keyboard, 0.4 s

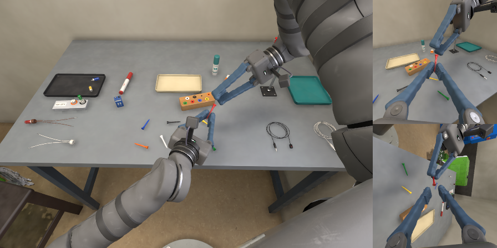R 101 420 425, -78 56 -28, -52 -83 -20, 20. L 65 453 372, 41 24 88, 87 19 -45, 3. Camera 588, 0 80 61, 100 0 0

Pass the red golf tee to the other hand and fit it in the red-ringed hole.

R> a1 f1 s1 i1 L> x3
